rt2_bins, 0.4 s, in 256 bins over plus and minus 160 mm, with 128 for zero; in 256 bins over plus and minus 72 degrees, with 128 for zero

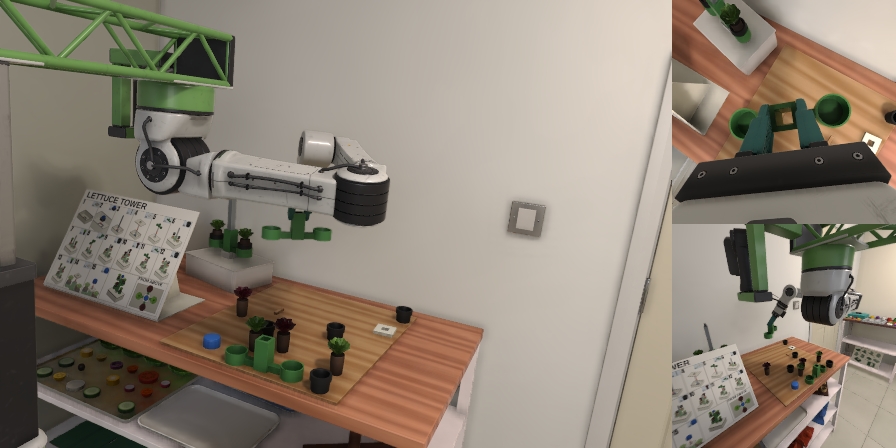R 726 -66 294, 43 37 -82, 64 -76 0, 31. Base. Camera -458 -707 570, 89 40 -21, 43 -90 10

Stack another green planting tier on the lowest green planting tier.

0 158 189 164 128 128 146 177 128 128 128
